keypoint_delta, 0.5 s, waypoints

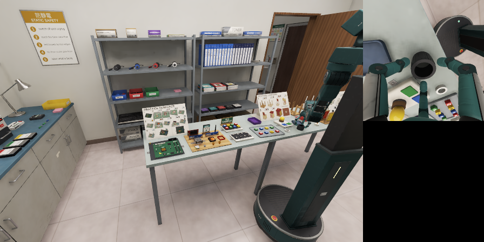R 1196 761 1333, -10 99 -9, -72 -14 -68, 68, tips 0 -42 153, 36 21 152, -37 21 152. Base. Camera 810, -1 46 89, 100 2 0

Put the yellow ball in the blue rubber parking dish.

R442445548498495504519507515t500505500i496497500m504497500
